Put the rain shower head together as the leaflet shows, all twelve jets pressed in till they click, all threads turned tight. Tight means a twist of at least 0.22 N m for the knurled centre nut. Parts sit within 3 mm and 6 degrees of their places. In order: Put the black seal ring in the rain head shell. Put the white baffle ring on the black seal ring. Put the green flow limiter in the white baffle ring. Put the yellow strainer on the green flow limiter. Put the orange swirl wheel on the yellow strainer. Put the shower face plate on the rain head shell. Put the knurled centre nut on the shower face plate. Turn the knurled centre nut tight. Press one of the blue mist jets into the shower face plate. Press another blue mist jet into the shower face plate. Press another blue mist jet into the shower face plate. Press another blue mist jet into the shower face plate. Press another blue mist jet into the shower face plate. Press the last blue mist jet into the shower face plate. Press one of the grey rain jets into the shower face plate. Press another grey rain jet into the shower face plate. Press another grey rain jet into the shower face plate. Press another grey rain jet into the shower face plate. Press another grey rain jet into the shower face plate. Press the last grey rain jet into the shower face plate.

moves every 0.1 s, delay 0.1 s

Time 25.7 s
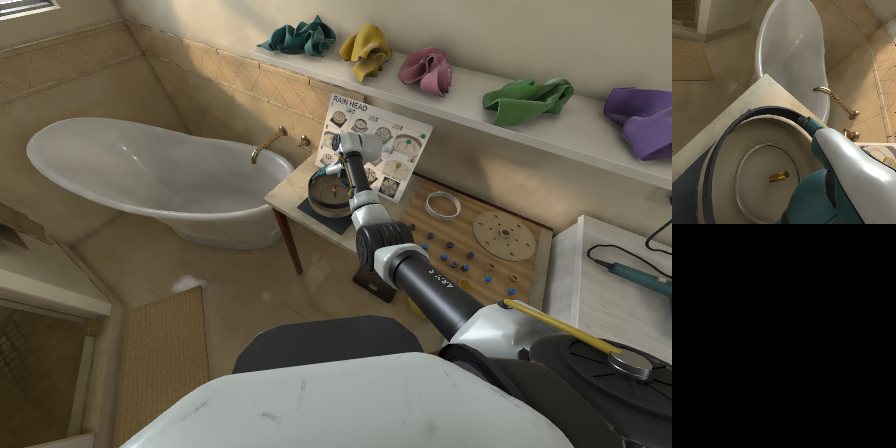C556 R499651386512599495417512554096t519479619i527643597m504650605r482648594l462624585e519598299 E494556

R500507499500500499500
R499506499
R497503500
R496501501501500500500
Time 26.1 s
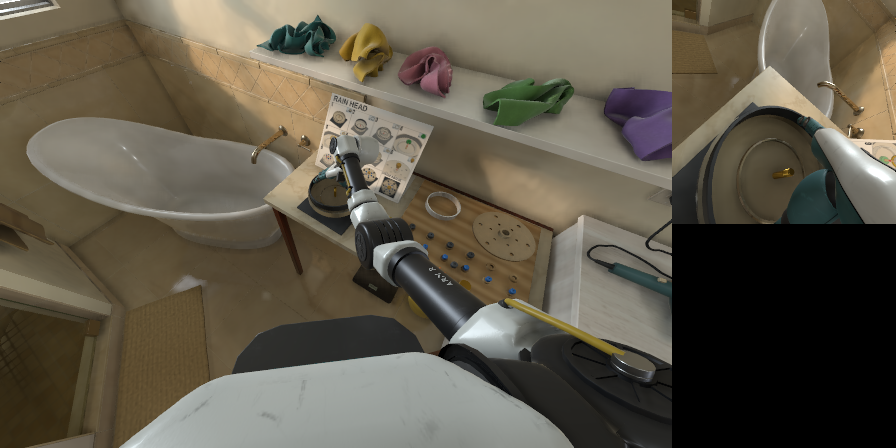C556 R499655386513599495417514554096t519479619i527643597m504650605r482648594l462624585e519597300 E494556

R497502500502500502500
R499503498502500503500
R501505498503500504500
R501507498503500504500
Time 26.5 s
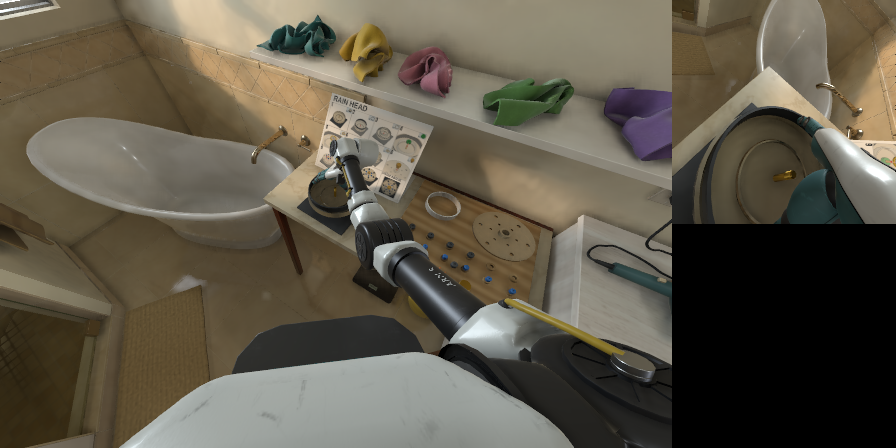C556 R498656386511599497416511554096t520479619i527643597m504650605r482648594l462624585e520599298 E494556

R501510498
R500509498
R499508499
R499505499
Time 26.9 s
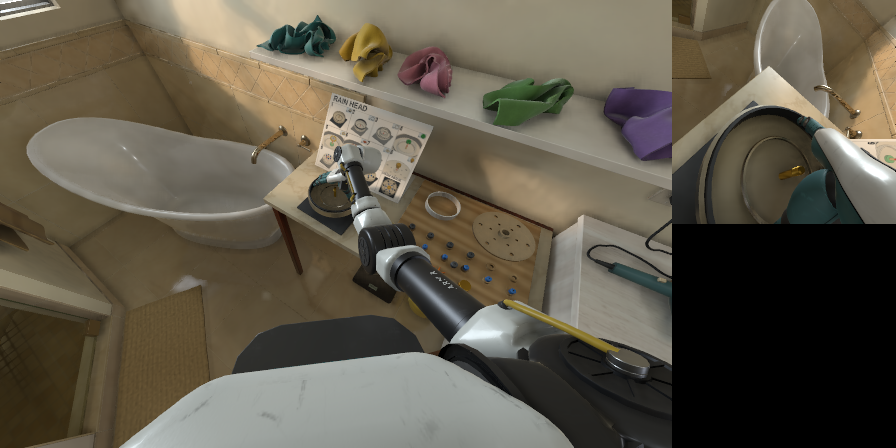C556 R499661386508600499416507554096t520479619i527643597m504650605r482648594l462624585e521600298 E494556

hold
hold
Rt495501501i499495506m500494506r501494507l501498502
Rt491502501i498496505m500489510r502490511l504492508
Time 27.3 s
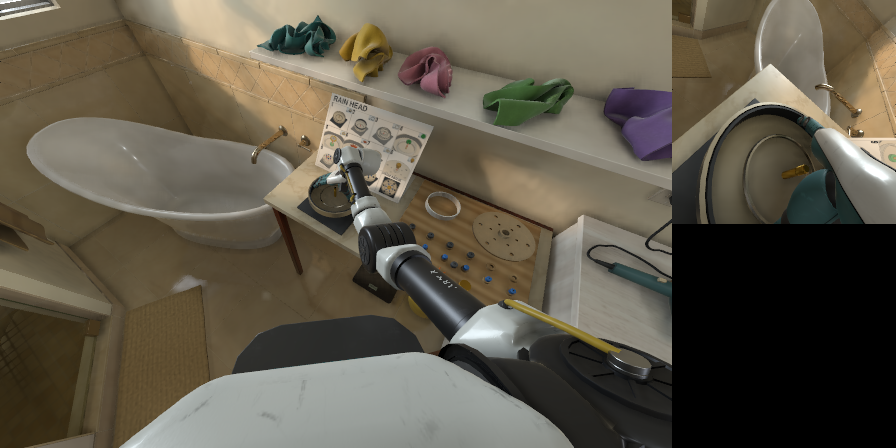C556 R499662386508600499416507554096t519478619i527642599m504650606r483646596l462623586e521600298 E494556

Rt489503500i498496505r502490511
R499498499500500500500t497499499i498495505r501490509l502498502
Rt503499500i499493507r501494505
Rt505499500i499492507r500497502
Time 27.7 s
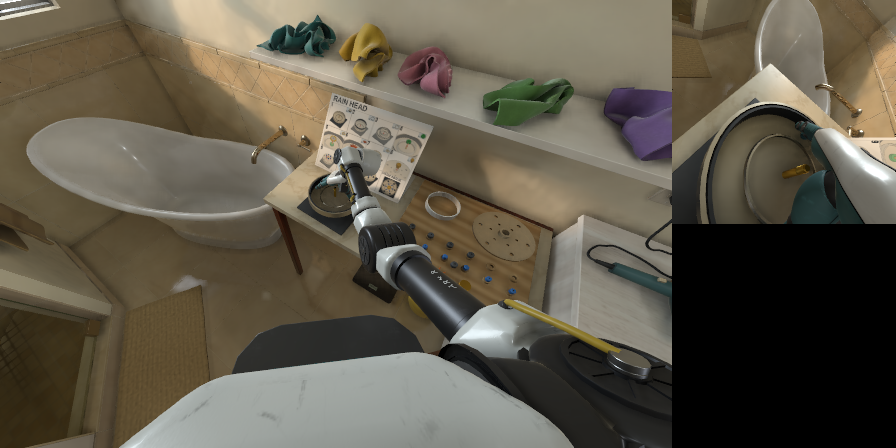C556 R499662386508600499416507554096t512480620i524635606m504639615r485633610l467615595e521600298 E494556

Ri499492507r500497502l500502498
Rr500497502
Rr500496502
Ri500499501
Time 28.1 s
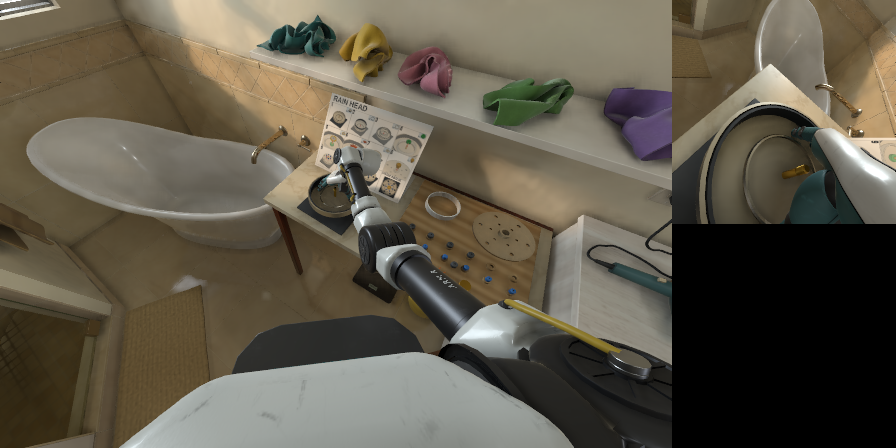C556 R499662386508600499416507554096t515480620i523627613m504639615r485628612l467615595e521600298 E494556

Rr500498501
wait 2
R500489498
R502479498
R510471496500504500500
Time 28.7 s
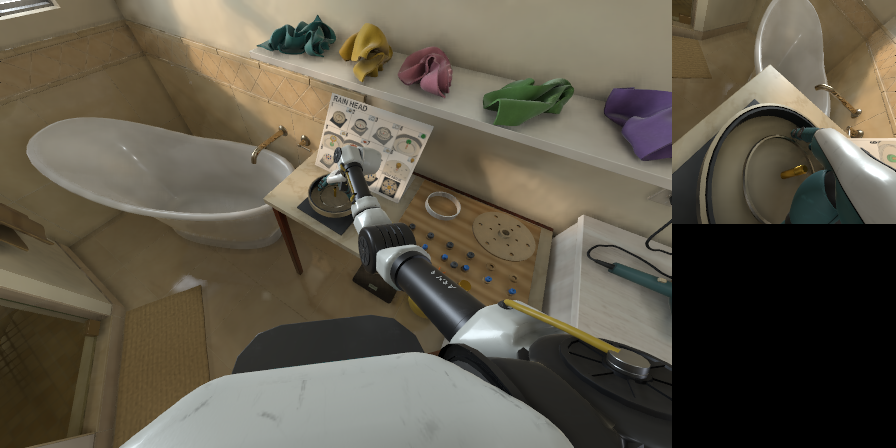C556 R499658386508600499416507554096t515480620i523627613m504639615r485627613l467615594e521601297 E494556

R522471492500508500500
R536473487500512500500
R545478484500514501500l499501499
R551487481500516501500
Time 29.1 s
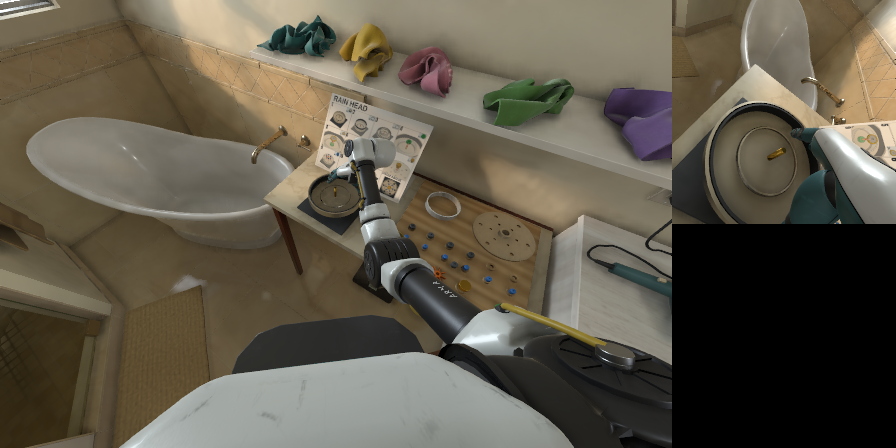C556 R512648382507600499425506566096t515480620i523627613m504639615r485627613l467615594e527610291 E494556

R553496480500517501500
R554501479499516500500
R553502478500515500500
R553503478500515501500
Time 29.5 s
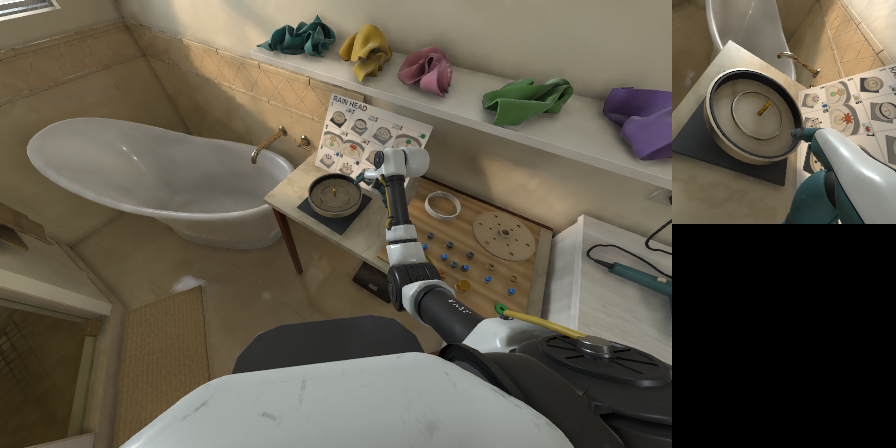C556 R534648374505600497442505582096t515480620i523627613m504639615r485627613l467615595e541619281 E494556

R553503478500515501500
R553502480500514501500
R553502482501513501500
R555503487501514501500
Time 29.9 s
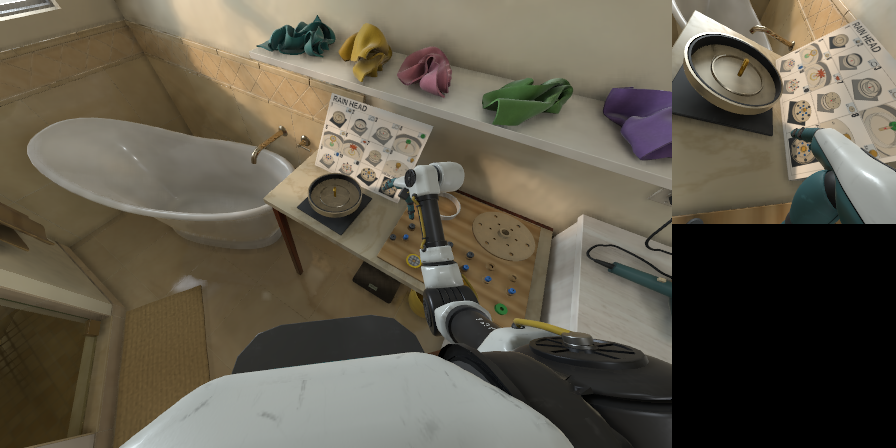C556 R556649366503600497460504592096t515480620i523627613m504639615r485627613l467615595e560622270 E494556

R556504494501514501500
R554507504501515501500
R551512514501515501500
R546516524501515500500
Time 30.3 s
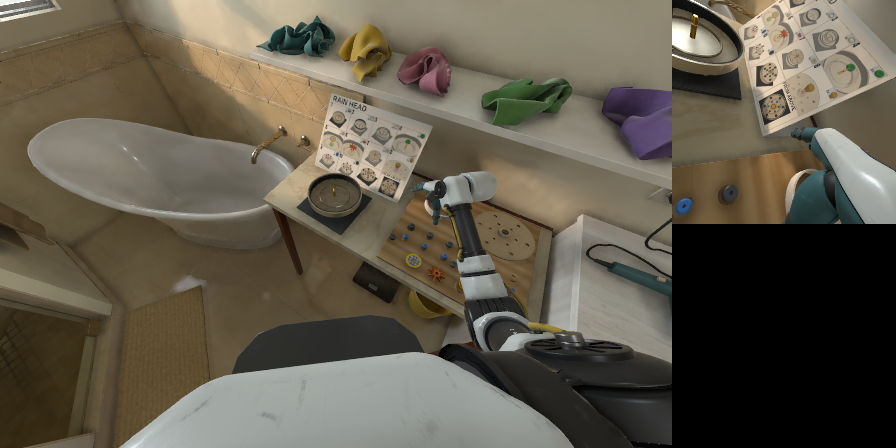C556 R578653367500600498480502598096t515480620i523627613m504639615r485627613l467615595e575618266 E494556

R541519529501514500500
R533519530502513500500
R527518528502511499500
R520514524501509499500
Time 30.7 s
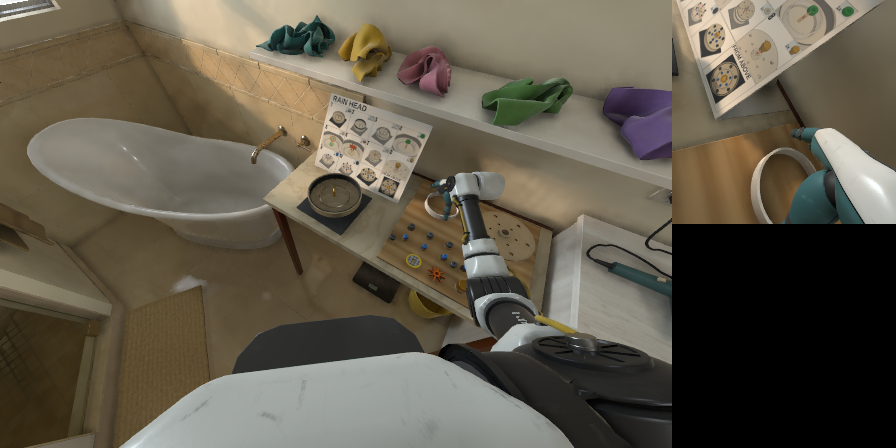C556 R594661378499600499499501600096t515480620i523627613m504639615r485627613l467615594e573612278 E494556

R514510518501506499500
R506505510501503499500
hold
hold
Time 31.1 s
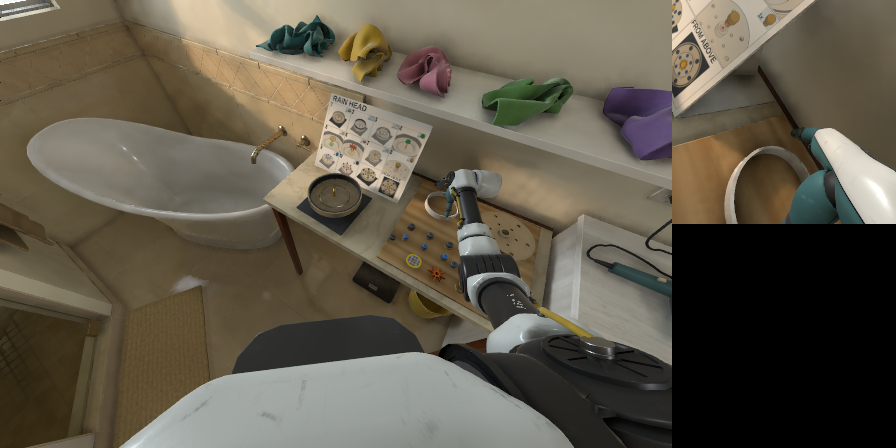C556 R598665384499600500504500600096t515480620i523627613m504639615r485627613l467615594e571608284 E494556

hold
R499498499
Rt500499500
Rt500495498i499501498m500499499r500501499
Rt500490493i499502496m500496497r501502497l500503497
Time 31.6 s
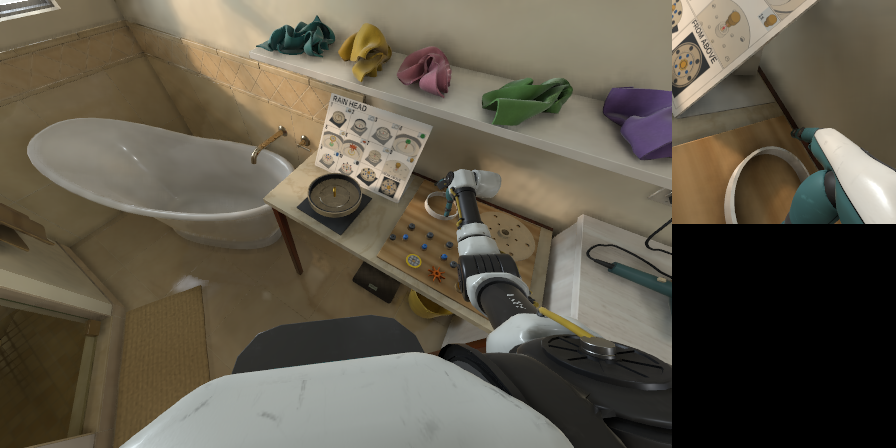C556 R598665384500600500504500600096t515479620i523627613m504639615r485627613l467615594e571608285 E494556

Rt499488490i498501496m500490497r502505494l501506494
Rt499488489i499503494m500493495r502503494l503506493
Rt500493493i499503496m500500494r502500496l503505495
Rt501497496m500501496r501500497l502504495
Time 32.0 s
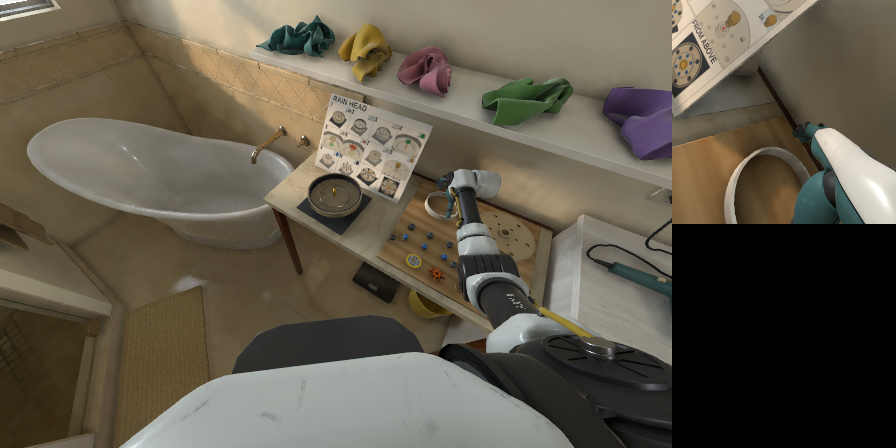C556 R598665384500600500504500600096t514465609i522629608m504629611r487631607l469620590e571608285 E494556

Rl500504495
Rl499504496
R500502498t500502501i500498501m500498501r500497502l500500501
R502509497t500506504i500495503m500497501
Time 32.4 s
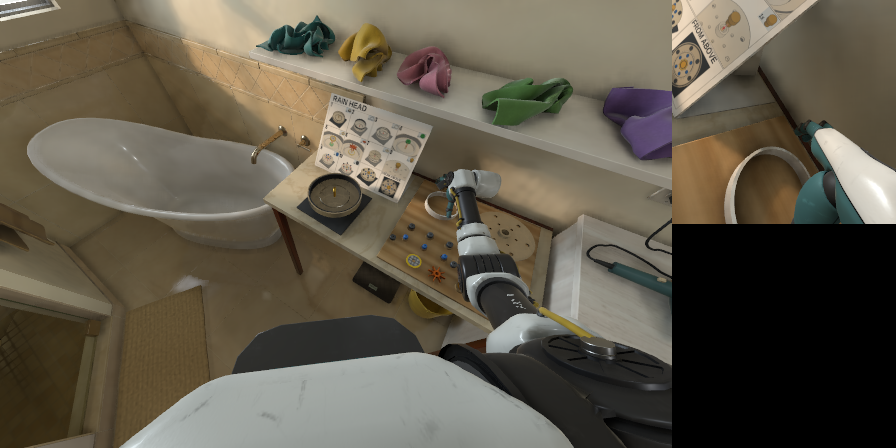C556 R598665384500600500504500600096t515464606i521630607m504630608r488631605l469625584e571608285 E494556

R502514496t500502501i500498501m500499500r500498502
R501514497t500505504i500497502m500498501
R499509498t500509506i500495503m500497501
Rt500510507i500494504m500497502
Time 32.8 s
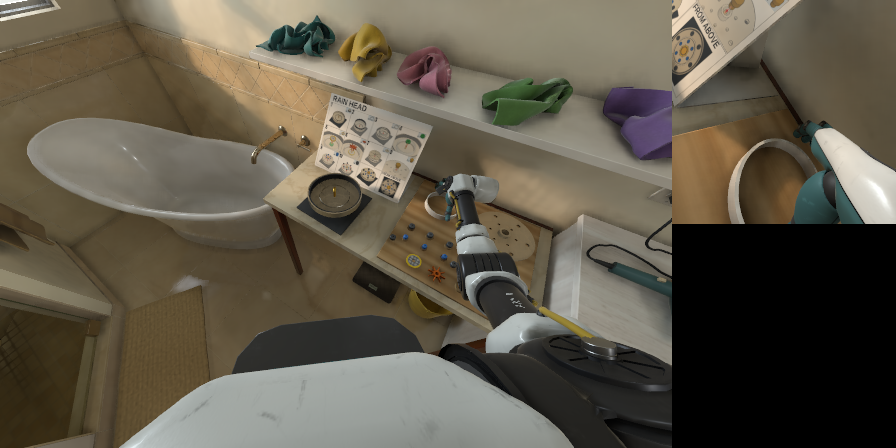C556 R599671383500600500504500600096t515469610i521626610m504628610r488628607l470622586e570608286 E494556

Rt500495497i500503498m500502499
R499498499t500492495i500505497m500502500
Rt500492495
Rt500498498i500501500m500500501
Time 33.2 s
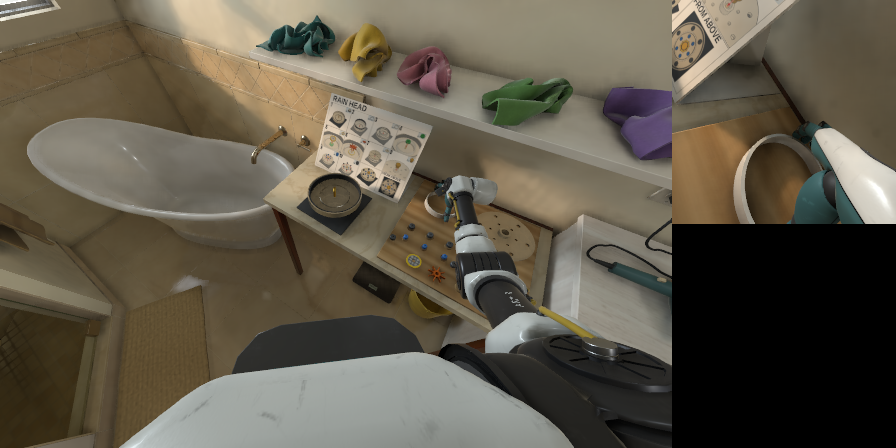C556 R599672383500600500504500600096t515468610i521627609m504628610r488628607l470622586e570608286 E494556

Rt500502502i500496503m500496504r500495504l501497503
Rt500505504i500496504m500495504
Rt500504504i500496504m500495504r500495504l501498503
Rt500503503i500496504m500495504r500495504l501498502
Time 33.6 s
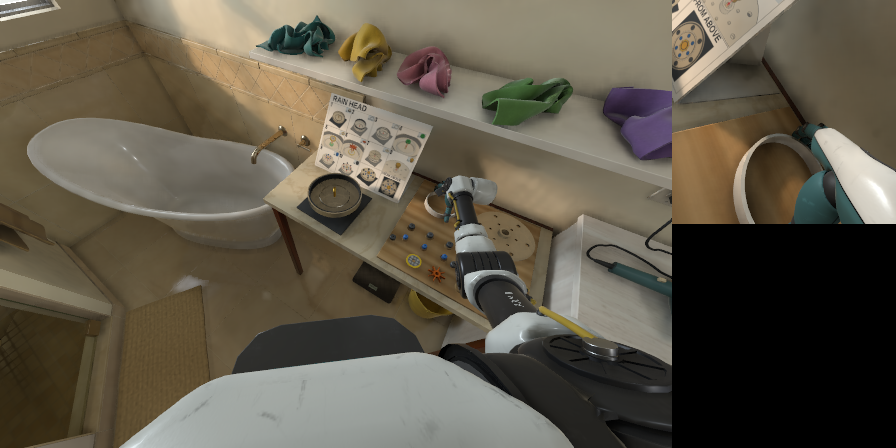C556 R599672383500600500504500600096t515470612i521623613m504623614r488623611l471620589e570608286 E494556

R499498498i500494505m500495504r500495504l501498503
Rt500502501i500493505m500495504r500495504l501497503
Rt500502501i500492505m500495504r500495504l500496504
Rt500504502i500497501m500495503r500494504l500495505
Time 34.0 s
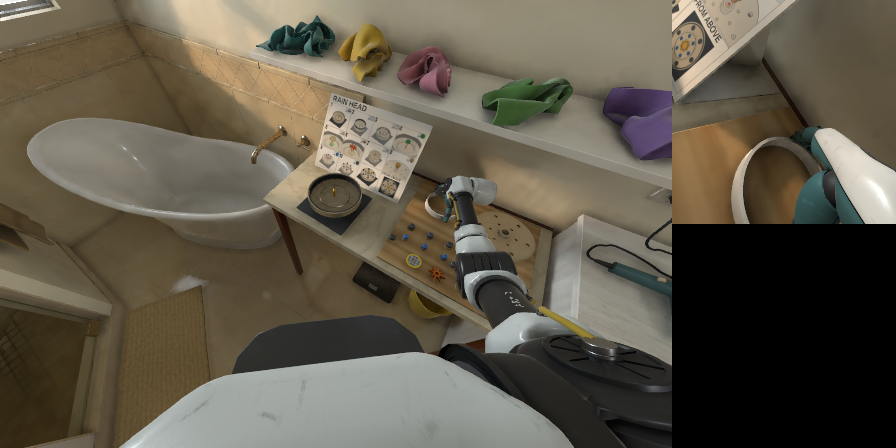C556 R599671383500600500504500600096t515473614i521617618m504617620r488617616l472615594e570608286 E494556

Rt500499499m500494503r500494504l500495504
Rt500499499i500497501m500499500r500494503l500494504
Rt500505502i500493503m500498500r500497501l500494504
Rt499512506i500491504m500496500r500497501
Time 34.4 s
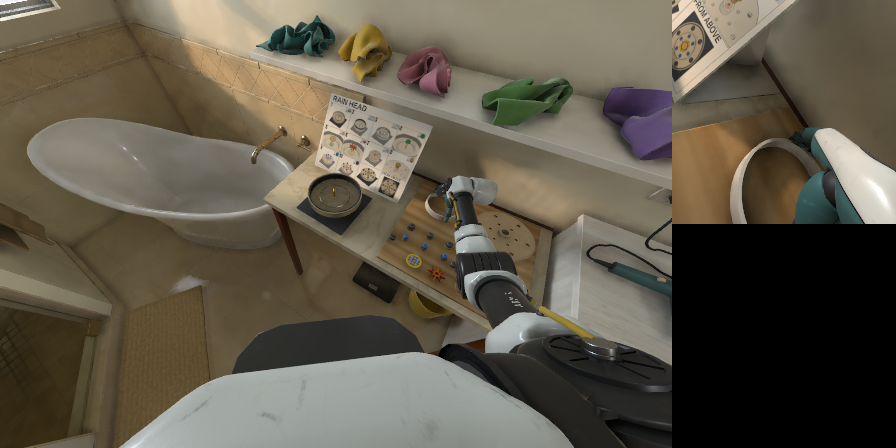C556 R599671383500600500504500600096t516474615i521615619m504615621r488612619l472608599e570608286 E494556

Rt499516506i500490504m500494501r500497501
Rt498513505i499489505r500496501
Rt498511504m500493502r500495501
Ri499487505
